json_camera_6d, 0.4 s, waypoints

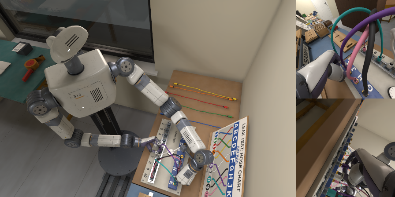R 83 320 1190, 75 63 -21, 65 -65 38, 1, tips 18 35 106, 19 57 107, 7 45 62, -11 43 55, -22 42 50. L 159 422 1068, -17 39 90, 60 -69 41, 1, tips 14 -34 124, 16 -56 126, 6 -45 63, -10 -43 56, -22 -42 51. Base. Camera 1203, -8 -58 -81
{"right": {"position": [0.083, 0.320, 1.190], "rotation": [-0.104, 0.424, 0.900, 0.654, -0.653, 0.383], "gripper": 0.001, "thumb": [0.018, 0.035, 0.106], "index": [0.019, 0.057, 0.107], "middle": [0.007, 0.045, 0.062], "ring": [-0.011, 0.043, 0.055], "little": [-0.022, 0.042, 0.050]}, "left": {"position": [0.159, 0.422, 1.068], "rotation": [-0.784, -0.610, 0.115, 0.596, -0.688, 0.414], "gripper": 0.001, "thumb": [0.014, -0.034, 0.124], "index": [0.016, -0.056, 0.126], "middle": [0.006, -0.045, 0.063], "ring": [-0.010, -0.043, 0.056], "little": [-0.022, -0.042, 0.051]}, "base": [0.000, 0.000, 0.000]}

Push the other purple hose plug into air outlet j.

{"right": {"position": [0.082, 0.336, 1.200], "rotation": [-0.107, 0.416, 0.903, 0.654, -0.655, 0.379], "gripper": 0.000, "thumb": [0.023, 0.061, 0.088], "index": [0.025, 0.033, 0.088], "middle": [0.007, 0.045, 0.062], "ring": [-0.011, 0.043, 0.055], "little": [-0.022, 0.042, 0.051]}, "left": {"position": [0.163, 0.431, 1.085], "rotation": [-0.783, -0.611, 0.112, 0.596, -0.688, 0.413], "gripper": 0.000, "thumb": [0.022, -0.073, 0.103], "index": [0.025, -0.018, 0.102], "middle": [0.006, -0.045, 0.063], "ring": [-0.010, -0.042, 0.056], "little": [-0.022, -0.042, 0.050]}, "base": [0.000, 0.000, -0.001]}
